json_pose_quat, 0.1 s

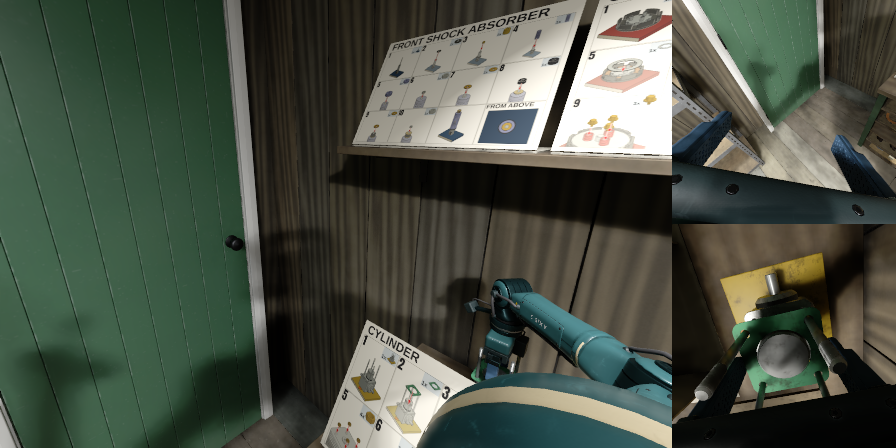R 167 -745 160, 0 -1 -100, -6 -100 1, 88. L 418 265 499, 68 -51 -53, -73 -55 -41, 110. Base. Head -50 17. Camera 89 -72 694, 62 -73 -29, -76 -64 0
{"right": {"position": [0.167, -0.745, 0.160], "rotation": [0.003, 1.000, -0.031, -0.001], "gripper": 0.088}, "left": {"position": [0.418, 0.265, 0.499], "rotation": [0.032, 0.734, -0.474, 0.486], "gripper": 0.110}, "base": [0.000, 0.000, 0.000], "head": [-0.871, 0.295]}

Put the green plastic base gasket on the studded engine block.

{"right": {"position": [0.167, -0.745, 0.140], "gripper": 0.083}}
